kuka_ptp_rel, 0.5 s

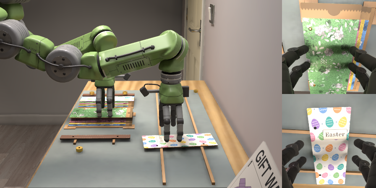R joints 0 39 15 51 131 133 37, 649 -198 861, 0 0 -100, -8 100 0, 95, tips 18 -55 147, 18 55 147, -18 55 147, -18 -56 147. L joints -27 -18 66 64 122 145 -121, 432 20 850, 0 0 -100, 0 -100 0, 76, tips 18 46 147, 18 -46 146, -18 -46 147, -18 48 146. Torso joints 685. Base. Camera 575 -1206 1289, -1 95 -30, 100 1 -1

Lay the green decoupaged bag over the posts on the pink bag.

R: GRIP(95.6)
L: PTP_REL {A1 -0.22, A2 0.39, A3 -2.06, A4 0.70, A5 1.20, A6 -1.88, A7 1.59}
L: GRIP(61.3)
